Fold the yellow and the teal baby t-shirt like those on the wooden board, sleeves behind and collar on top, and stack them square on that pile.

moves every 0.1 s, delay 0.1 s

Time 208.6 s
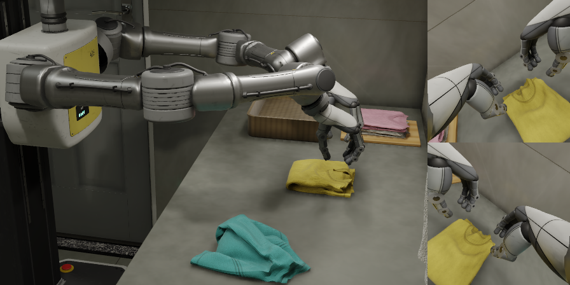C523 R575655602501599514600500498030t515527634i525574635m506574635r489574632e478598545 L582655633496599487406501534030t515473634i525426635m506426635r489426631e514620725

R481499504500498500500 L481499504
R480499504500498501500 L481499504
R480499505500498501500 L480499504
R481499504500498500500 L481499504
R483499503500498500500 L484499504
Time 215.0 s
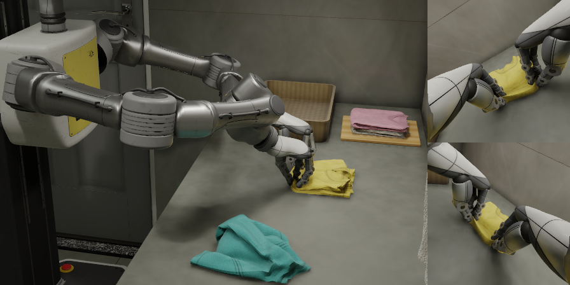C523 R553675612516597518597481514001t516538635i526553635m506557636r489552632e470606532 L559675635514597481404518521000t517460635i525444636m507443635r489448632e506642737

R501488499501500498500t505537483 L501487500499500497500t504466484e503492500
R501485499501500497500t505537483 L501485500500500497500t504466484
R501485499500500497500t505537483 L501485500500500497500t504466484
R501486499500500497500t505537483 L502485500499500497500t504466484
R502486499500500497500t505537483 L502485500499500497500t504466484
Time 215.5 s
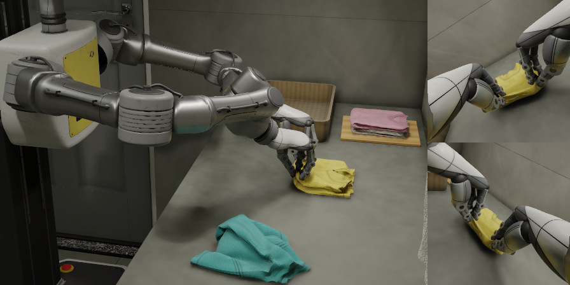C523 R555669611520596519596477514000t516539635i526553635m508557636r489552632e469604531 L560669635519596480405523521000t517460635i525444636m507443635r489448632e507639737

R503485499500500497500t505537483 L502485500499500497500t504466484
R503485499501500497500t505537483 L503486500499500497500t504466484
R502486499501500497500t505537483 L503486499499500497500t504466484
R502487499500500497500t505537483 L503487499500500497500t504466484
R502489500500500497500t505537483 L502488499500500497500t504466484
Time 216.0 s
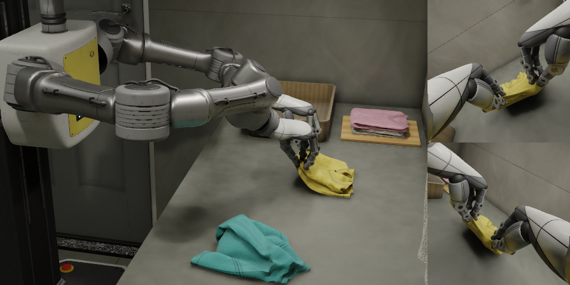C523 R557662611525595520595472513000t516539635i526553635m508557636r489552632e468601530 L562662635524595479406528520000t517460635i525444636m507443635r489448632e508637737

R502491500t505537483 L502490500t504466484
R501493500500500499500t505537483 L501493500499500498500t504466484
R500496500500500499500t505537483 Lt504466484
Rt505537483 Lt504466484
R499499500t505537483 Lt504466484
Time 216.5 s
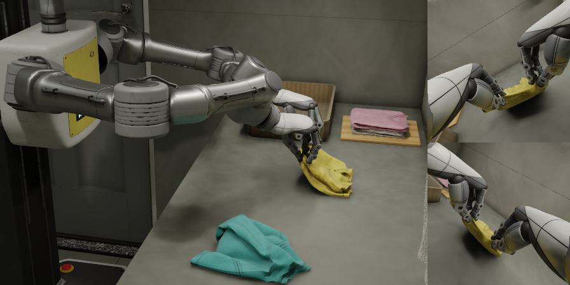C523 R558658611528594520594469513000t516539635i526553635m508557636r489552632e467600530 L563658634527594478407531520000t517460635i525444636m507443636r489448632e508636737

Rt505537483 Lt504466484
Rt505537483 Lt504466484
Rt505537483 Lt504466484
Rt505537483 L500499501t504466484
Rt505537483 Lt504466484
Rt505537483 L499499501t504466484
Rt505537483 Lt504466484
Rt505537483 Lt504466484
Rt505537483 Lt504466484
Rt505537483 Lt504466484
Rt505537483 Lt504466484
Rt505537483 Lt504466484
R501497500t505537483 L501496500t504466484
R503493499500499499500t505537483 L503493500t504466484
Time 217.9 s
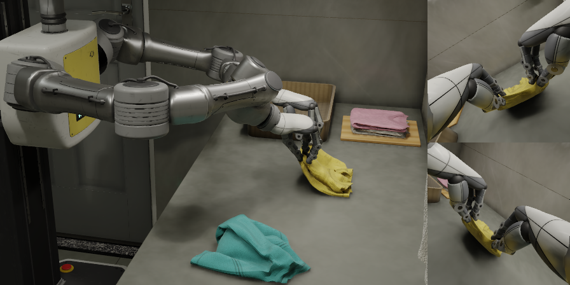C523 R558658610528594520594469513000t516539635i526553635m508557636r489552632e467600530 L564658634527594478407531520000t517460635i525444636m507443636r489448632e508636737

R505489499t505537483 L505490499500500499500t504466484
R507487498500500498500t505537483 L507487499500500498500t504466484e504490495
R509484498t505537483 L509484498500500498500t504466484
R509482498501500498500t505537483 L510482498500500498500t504466484
R509481498501500498500t505537483 L509481499499500498500t504466484
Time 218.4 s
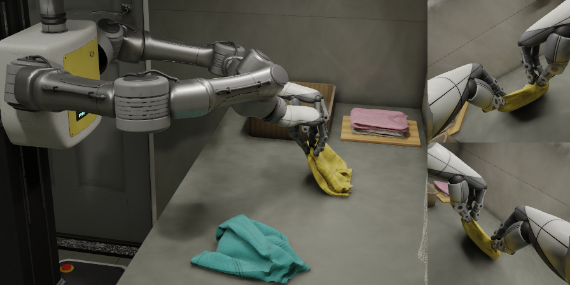C523 R563651609530593520593467514000t516539635i526553635m508557636r489552632e468597531 L568651633529593478408534520000t517460635i525444636m507443636r489448632e510631735

R509482498500500497500t505537483 L509481499499500498500t504466484
R509481498500500497500t505537483 L509481499500500497500t504466484
R508481498t505537483 L508481498500500497500t504466484
R507481498500500498500t505537483 L508480498499500498500t504466484
R507481498500500497500t505537483 L507480499499500498500t504466484
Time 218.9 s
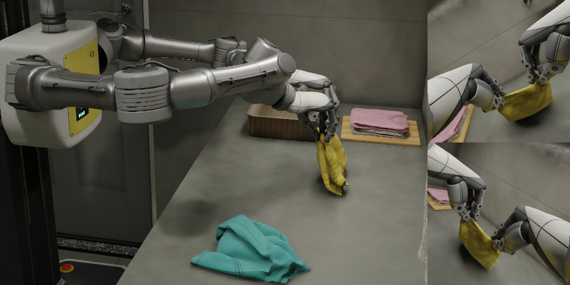C523 R568642608533592521592464513000t517539635i526553635m508557636r489552632e468594532 L573643632533592477409537520000t517460635i525444636m507443636r489448632e511627734

R507480498501500497500t505537483 L507481499499500497500t504466484e503489496
R506480499501500497500t505537483 L507480499499500497500t504466484
R506480499500500497500t505537483 L506480499500500497500t504466484
R506480499500500497500t505537483 L506479499500500497500t504466484
R506480499t505537483 L506480499499500497500t504466484
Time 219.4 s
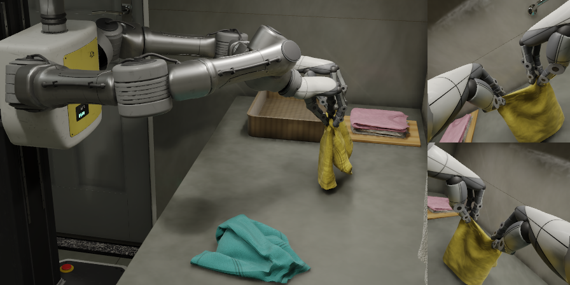C523 R572632607538590521590459513000t517539635i526553635m508557636r489552632e468590532 L577632631537590476411541519000t517460635i525444636m507443636r489448632e513622732

R505480499500500498500t505537483 L505480499t504466484
R505479499500500497500t505537483 L505479499499500497500t504466484
R504479499501500497500t505537483 L504480500t504466484
R504482499501500497500t505537483 L504482500500500498500t504466484
R503485499t505537483 L503483500500500498500t504466484
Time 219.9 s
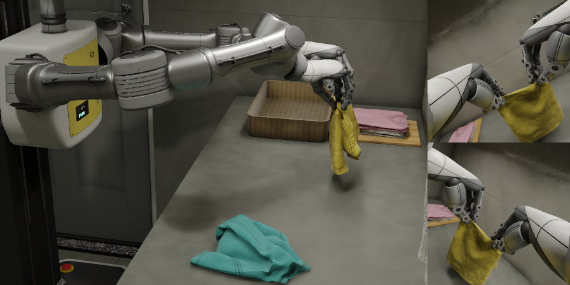C523 R576622607542588522588455513000t517539635i526553635m508557636r489552632e468587534 L581622631540588475413545519000t517460635i525444636m507443636r489448632e514617730

R502488499500500498500t505536483 L502487499499500498500t504466484
R500491500t505536483 L501491500t504466484e501494498
Rt505537483 L500495500500500499500t504466484
Rt505537483 Lt504466484
R499499500t505536483 Lt504466484
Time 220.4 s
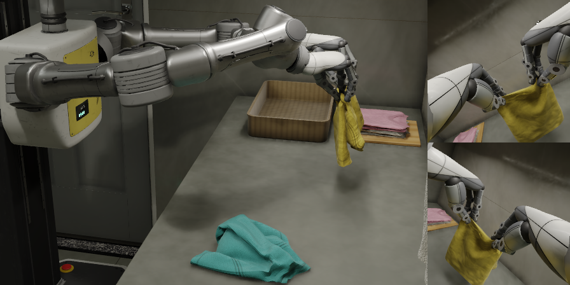C523 R577617606544587522587453513000t517539635i526553635m508557636r489552632e468585534 L582617630542587475414547519000t517460634i525444636m507443636r489448632e514613729

Rt505536483 Lt504466484
Rt505537483 Lt504466484
Rt505537483 L498499501t504466484
Rt505536483 Lt504466484
Rt505536483 Lt504466484
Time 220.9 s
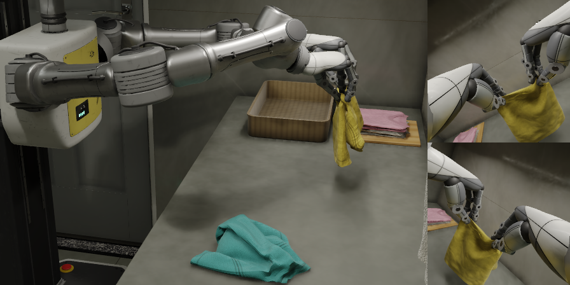C523 R577617606544587522587453513000t517539635i526553635m508557636r489552632e468585534 L582617630542587475414547519000t517460634i525444636m507443636r489448632e514614730

Rt505537483 Lt504466484
Rt505537483 Lt504466484
Rt505537483 Lt504466484
Rt505536483 Lt504466484
Rt505536483 Lt504466484
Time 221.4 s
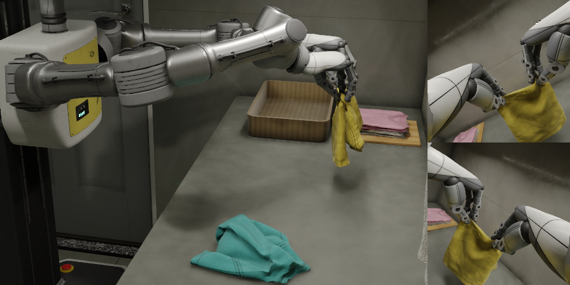C523 R577617606544587522587453513000t517539635i526553635m508557636r489552632e468585534 L582617630542587475414547519000t517460634i525444636m507443636r489448632e514614730

Rt505537483 Lt504466484
Rt505537483 Lt504466484
Rt505537483 Lt504466484
Rt505537483 Lt504466484
Rt505537483 Lt504466484
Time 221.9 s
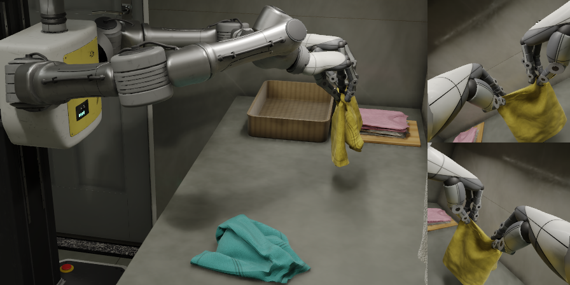C523 R577617606544587522587453513000t517539635i526553635m508557636r489552632e468585534 L582617630542587475414547519000t517460634i525444636m507443636r489448632e514614730

Rt505537483 Lt504466484
Rt505537483 Lt504466484
Rt505537483 Lt504466484
Rt505537483 Lt504466484
Rt505537483 Lt504466484
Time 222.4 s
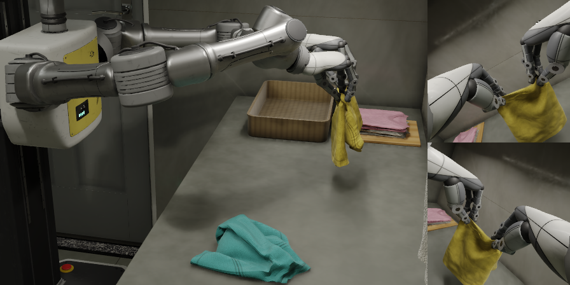C523 R577617606544587522587453513000t517539635i526553635m508557636r489552632e468585534 L582617630542587475414547519000t517460634i525444636m507443636r489448632e514614730

Rt505537483 Lt504466484
Rt505537483 Lt504466484
Rt505537483 Lt504466484
Rt505537483 Lt504466484
Rt505537483 Lt504466484
Rt505537483 Lt504466484 B500500501
Rt505537483 Lt504466484 B504499509
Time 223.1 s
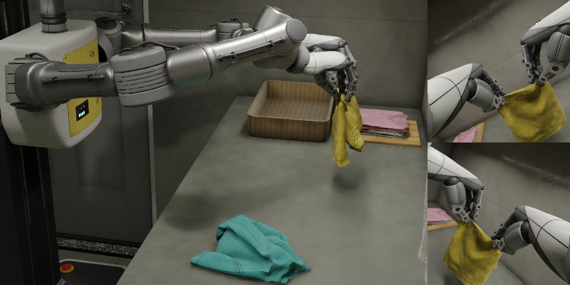C523 R577617606544587522587453513000t517539635i526553635m508557636r489552632e468585534 L582617631542587475414547519000t517460634i525444636m507443636r489448632e514614730

Rt505537483 Lt504466484 B511497524
Rt505537483 Lt504466484 B519495541
Rt505537483 Lt504466484 B524495555
Rt505537483 Lt504466484 B528494564
Rt505537483 Lt504466484 B530494567
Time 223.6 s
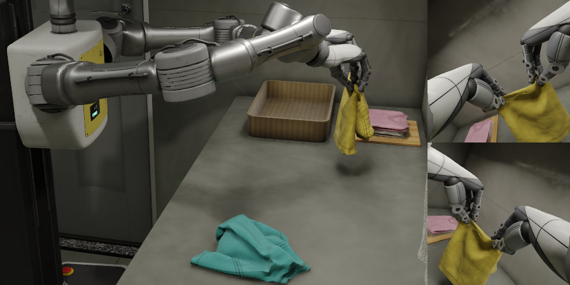C523 R593618633539587529584453526000t517539635i526553635m508557636r489552632e496585545 L594618658546587482412547505000t517460634i525444636m507443636r489448632e510614745

Rt505536483 Lt504466484 B529494565
Rt505536483 Lt504466484 B525495557
Rt505536483 Lt504466484 B520495546
Rt505536483 Lt504466484i494522490 B513497530
Rt505536483 Lt504466484 B505499513
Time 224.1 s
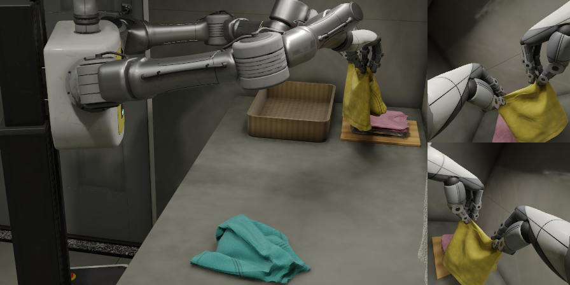C523 R605618669533587536578453542000t517539635i526553635m508557636r489552632e526585563 L601618693548587491413547488000t517459634i526444636m507443636r489448632e502613763

Rt505536483 Lt504466484
Rt505536483 Lt504465484
Rt505536483 Lt504465484
Rt505536483 Lt504465484m499511494
Rt505536483 Lt504465484
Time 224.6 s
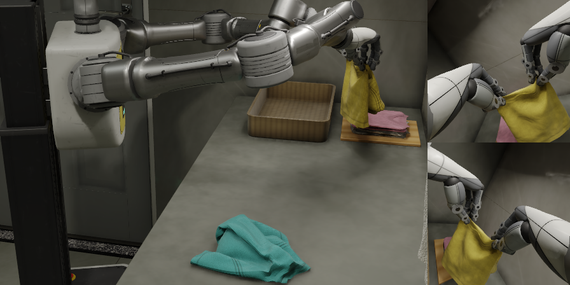C523 R604617669533587536577453542000t517539635i526553635m508557636r489552632e527585563 L600617694548587491413547487000t517460635i527445636m507442636r489448632e502613763

Rt505536483 Lt504465484
Rt505536483 Lt504465484
Rt505536483 Lt504465484
Rt505536483 Lt504465484
Rt505536483 Lt504465484
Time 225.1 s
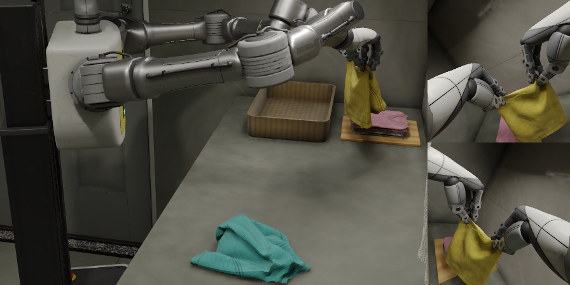C523 R604617669533587536577453542000t517539635i526553635m508557636r489552632e527585563 L601617694548587491413547487000t517459635i527445636m506442636r489448632e502614763

Rt505536483 Lt504465484
Rt505536483 Lt504465484
Rt505536483 Lt504465484
Rt505536483 Lt504465484
Rt505536483 Lt504465484
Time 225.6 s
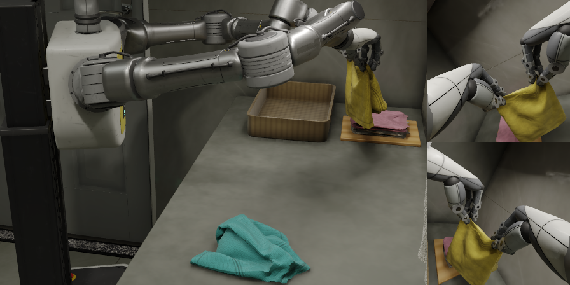C523 R604617669533587536578453542000t517539635i526553635m508557636r489552632e527585563 L601617694548587491413547487000t517459635i527445636m506442636r489448632e502614763

Rt505536483 Lt504465484
Rt505536483 Lt504465484
Rt505536483 Lt504465484
Rt505536483 Lt504465484
Rt505536483 Lt504465484
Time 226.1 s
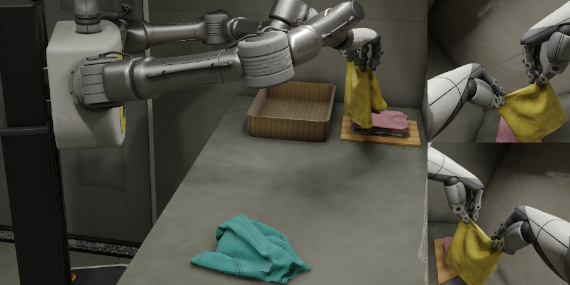C523 R604617669533587536578453542000t517539635i526553635m508557636r489552632e527585563 L601617694548587491413547487000t517459635i527445636m506442636r489448632e502614763

Rt505536483 Lt504465483m499512494
Rt505536483 Lt504465483
Rt505536483 Lt504465483
Rt505536483 Lt504465484
Rt505536483 Lt504465484
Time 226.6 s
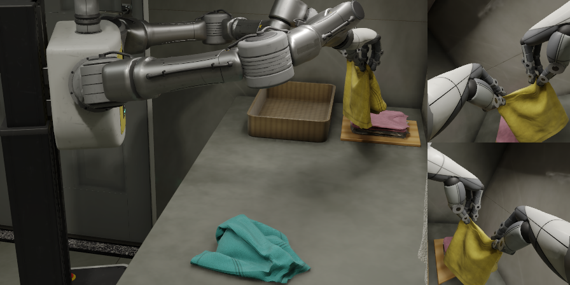C523 R604617669533587536578453542000t517539635i526553635m508557636r489552632e527585563 L601617694548587491413547487000t517459635i527445636m505443636r489448632e502614763

Rt505536483 Lt504465484
Rt505536483 Lt504465484
Rt505536483 Lt504465484
Rt505536483 Lt504465484
Rt505536483 Lt504465483
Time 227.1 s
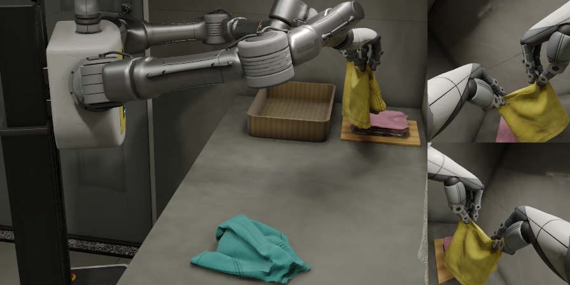C523 R604617669533587536578453542000t517539635i526553635m508557636r489552632e527585563 L601617694548587491413547487000t517459635i527445636m505443636r489448632e502614763

Rt505536483 Lt504465483
Rt505536483 Lt504465483
Rt505536483 Lt504465484
Rt505536483 Lt504465484
Rt505536483 Lt504465483
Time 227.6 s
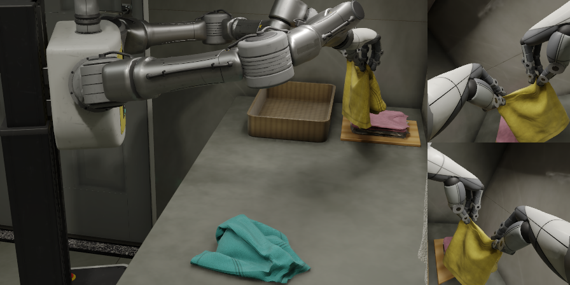C523 R604617669533587536578453542000t517539635i526553635m508557636r489552632e527585563 L601617694548587491413547487000t517459635i527445636m505443636r489448632e502614763

Rt505536483 Lt504465483
Rt505536483 Lt504465483
Rt505536483 Lt504465484
Rt505536483 Lt504465484
Rt505536483 Lt504465483
Rt505536483 Lt504465483
Rt505536483 Lt504465483
Rt505536483 Lt504465484
R499499501t505536483 L500499501t504465484
R501499502t505536483 L502499502t504465483
R503499504500501499500t505536483 L504499504500501499500t504465483
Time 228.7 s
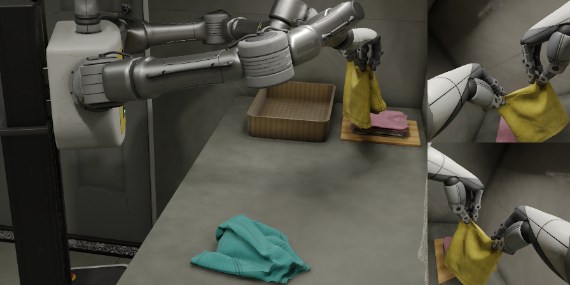C523 R604617669533587536578453542000t517539635i526553635m508557636r489552632e527585564 L601617694548587491413547487000t517459635i527445636m505443636r489448632e502614763

R506499506500503499500t505536483 L507499507500503499500t504465483
R507499508500503499500t505536483 L510499509500503499500t504465484
R509499510500503499500t505536483 L513499510500503499500t504465484
R511500510501504499500t505536483 L515499510500503499500t504465483
R511500510501504499500t505536483 L515499511500503498500t504465483
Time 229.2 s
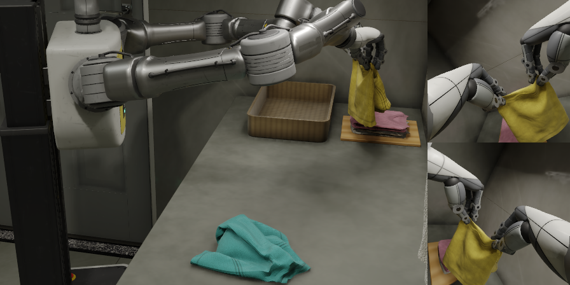C523 R609617674536587535579452538000t517539635i526553635m508557636r489552631e529585571 L607618698549587489413548492000t517459635i527445636m505443636r489448632e502614764

R511499509501504498500t505536483 L515499511500504498500t504465483
R512499509500504498500t505536483 L515499511500504498500t504465484
R511500509500503499500t505536483 L515498510500503498500t504465484
R512500508500503499500t505536483 L515499509500503498500t504465484
R512499508501504498500t505536483 L515499508500504499500t504465483e504497495
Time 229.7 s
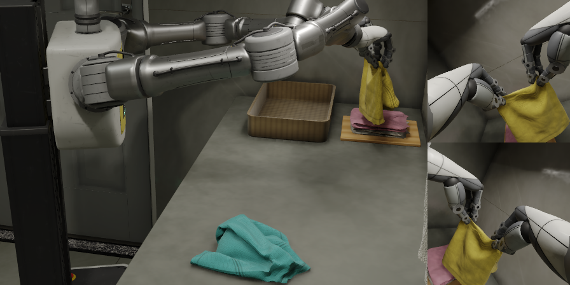C523 R617618679540586533580450533000t517539635i526553635m508557636r489552631e531586579 L616618704550585486414550497000t517459635i527445636m505443636r489448632e502614763

R512499508501504498500t505536483 L515499508500504499500t504465483e503496495
R511499508500504498500t505536483 L515499508500503498500t504465483e505498493
R511500508500504498500t505536483 L515500508500503498500t504465484e506499492
R512500507500504499500t505536483 L515500508500504498500t504465484e505500492
R513500507500504499500t505536483 L515499507500504498500t504465484e506497491
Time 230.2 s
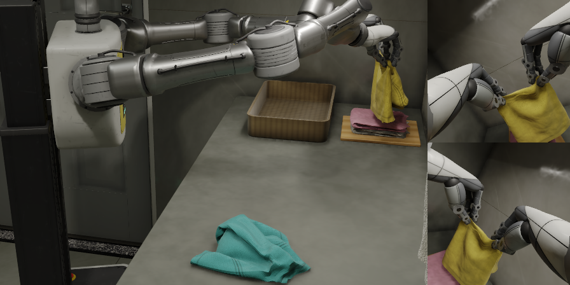C523 R624618683544585530581448526000t517539635i526553635m508557636r489552631e533587589 L625618708551584483415552503000t517459635i527445636m505443636r489448632e503612761

R512500507501504498500t505536483 L516499507500503498500t504465483
R512500507501503498500t505536483 L516499507500503498500t504465483
R512501506500503498500t505536483 L515501506500503499500t504465483
R512501506500504498500t505536483 L516502506500503499500t504465483
R512502506501504498500t505536483 L516501506499504498500t504465484
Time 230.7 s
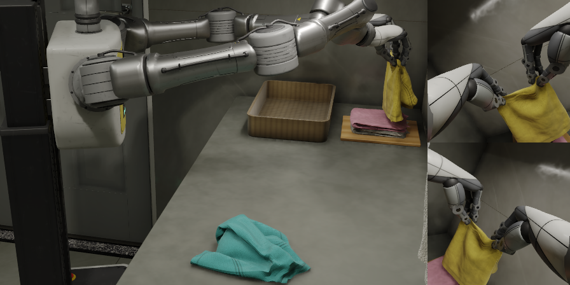C523 R632619687548583528582446521000t517539635i526553635m508557636r489552632e533589599 L634619712551583479416554509000t517459635i527445636m505443636r489448632e507609756

R512502506501504498500t505536483 L516502506500504498500t504465484
R513502505500504498500t505536483 L516502506500503498500t504465483
R513502505500504498500t505536483 L516502504500503498500t504465483
R512502504500503498500t505536483 L515502504500503498500t504465483
R511502504500503498500t505536483 L513501504500502499500t504465484
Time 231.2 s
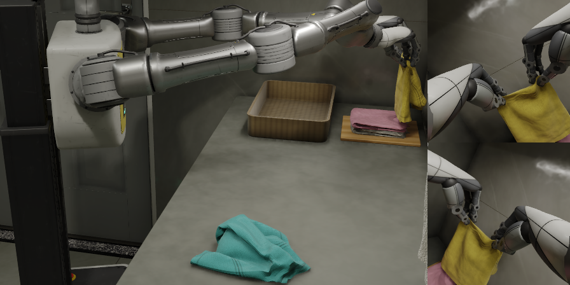C523 R640621690551582525582444515000t517539635i526553635m508557636r489552632e533592611 L645621715552581474419556514000t517459635i527445636m505443636r489448632e512605744

R509502503501503498500t505536483 L510499503501502499500t504465484
R505501502t505536483 L505498501t504465484
R502500500500501499500t505536483 L499501498501501499500t504465483e509492463
Rt505536483 Lt504465483e505497480
Rt505536483 L494501499t504465483
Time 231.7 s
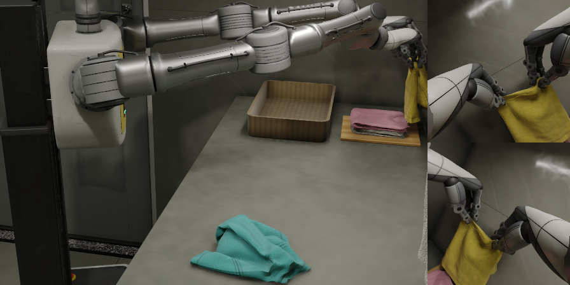C523 R645622692553581523581443512000t517539635i526553635m508557636r489552632e532594618 L650621716553581473420558517000t517459635i527445636m505443636r489448632e516601728

Rt505536483 Lt504465483
Rt505536483 Lt504465483
Rt505536483 Lt504465483
Rt505536483 Lt504465483
Rt505536483 Lt504465483
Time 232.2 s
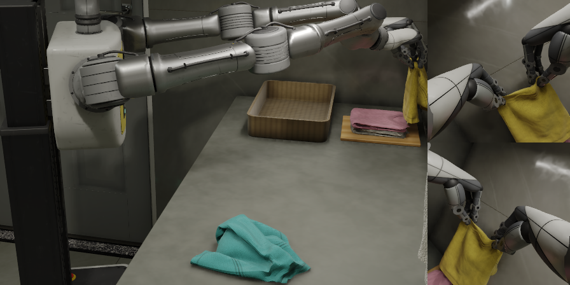C523 R645622692554581523581443512000t517539635i526553635m508557636r489552632e532594618 L650622716553581473420558517000t517459635i527445636m505443636r489448632e516601726

R496499498t505536483 Lt504465483
Rt505536483 L494498499500500500500t504465483
R496498498t505536483 Lt504465483
Rt505536483 Lt504465483
Rt505536483 Lt504465483
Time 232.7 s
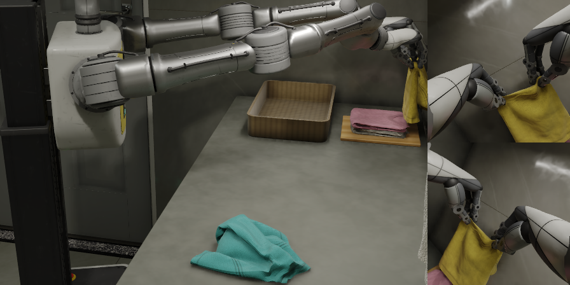C523 R644622692554581523581443512000t517539635i526553635m508557636r489552632e532594618 L650621716552581473420558517000t517459635i527445636m505443636r489448632e516601726

Rt505536483 Lt504465483
Rt505536483 Lt504465483
Rt505536483 Lt504465483
Rt505536483 Lt504465483
Rt505536483 Lt504465483
Rt505536483 Lt504465483
Rt505536483 Lt504465483
Rt505536483 Lt504465483
Rt505536483 Lt504465483
Rt505536483 Lt504465483
Rt505536483 Lt504465483
Rt505536483 Lt504465483
Rt505536483 Lt504465483
Rt505536483 Lt504465483
Rt505536483 Lt504465483
Rt505536483 Lt504465483
Rt505536483 Lt504465483
Rt505536483 Lt504465483
Rt505536483 Lt504465483
Rt505536483 Lt504465483
Rt505536483 Lt504465483
Rt505536483 Lt504465483
Rt505536483 Lt504465483
Rt505536483 Lt504465483
Rt505536483 Lt504465483
Rt505536483 Lt504465483
Rt505536483 Lt504465483
Rt505536483 Lt504465483
Rt505536483 Lt504465483
Rt505536483 Lt504465483
Rt505536483 Lt504465483
Rt505536483 Lt504465483
Rt505536483 Lt504465483
Rt505536483 Lt504465483
Rt505536483 Lt504465483
Rt505536483 Lt504465483
Rt505536483 Lt504465483
Rt505536483 Lt504465483
Rt505536483 Lt504465483
Rt505536483 Lt504465483
Rt505536483 Lt504465483
Rt505536483 Lt504465483
Rt505536483 Lt504465483
Rt505536483 Lt504465483
R497501499t505536483 L494500499t504465483e499505503
R496503499t505536483 L493503499t504465483e500508511
R495506499t505536483 L492506500500500501500t504465483e496510516
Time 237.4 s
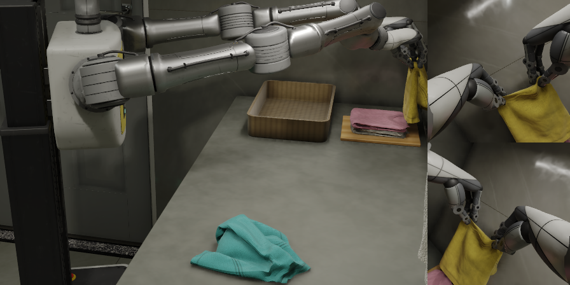C523 R644622692554581523581443512000t517539635i526553635m508557636r489552632e532594617 L650621716552581473420557517000t517459635i527445636m505443636r489448632e516601727

R494509499500501501500t505536483 L491510500t504465483e495512519
R492509500t505536483 L490508500500500501500t504465483
R490510500500500502500t505536483 L488510500t504465483
R489508500t505536483 L486508500500500501500t504465483
R487508500499500502500t505536483 L484508501500500502500t504465484
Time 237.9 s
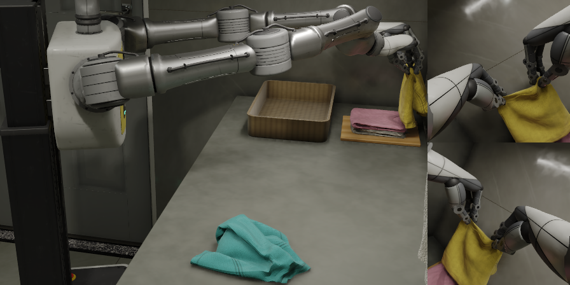C523 R642627692553582523582444511000t517539635i526553635m508557636r489552632e532595616 L648626717551582474419556517000t517459635i527445636m505443636r489448632e514605738

R485507501499500502500t505536483 L483507501500500502500t504465484
R485506502500500503500t505536483 L483506501500500502500t504465483
R485506501500500503500t505536483 L484506501501500502500t504465483
R486506501500500503500t505536483 L485506501501500503500t504465483
R486506501499500503500t505536483 L485505501500500503500t504465483
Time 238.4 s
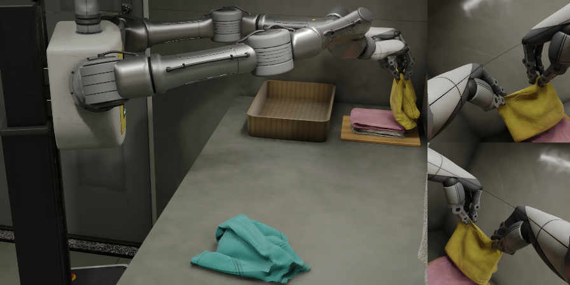C523 R635632694549584523585448512000t517539635i526553635m508557636r489552631e533594611 L640631718547584475416552517000t517459635i527445636m505443636r489448632e508608753

R486506501499500503500t505536483 L485506501500501503500t504465484i493522490
R486506501499500504500t505536483 L486507502501501503500t504465484
R487507501500500504500t505536483 L486506501501500503500t504465483
R488508501500500503500t505536483 L487507501501500503500t504465483
R488508501500499503500t505536483 L488509501501500503500t504465483e498501505
